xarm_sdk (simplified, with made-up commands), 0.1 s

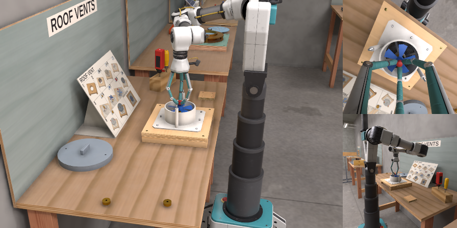R 316 56 137, 0 -1 -100, -7 100 -1, 12, tips 0 -14 198, 11 6 199, -9 4 198. Base. Camera -19 1623 850, 21 -88 -43, -97 -23 0
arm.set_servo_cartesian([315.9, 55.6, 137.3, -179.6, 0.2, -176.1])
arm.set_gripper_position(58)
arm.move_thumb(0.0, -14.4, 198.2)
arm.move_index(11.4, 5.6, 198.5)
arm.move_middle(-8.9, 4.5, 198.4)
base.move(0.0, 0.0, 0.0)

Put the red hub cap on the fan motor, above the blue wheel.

arm.set_servo_cartesian([315.5, 56.3, 131.5, -179.6, 0.3, -176.0])
arm.set_gripper_position(2)
arm.move_thumb(0.0, -2.2, 194.1)
arm.move_index(-3.0, -4.6, 192.5)
arm.move_middle(4.4, -5.0, 192.4)
base.move(-0.1, -0.1, 0.0)
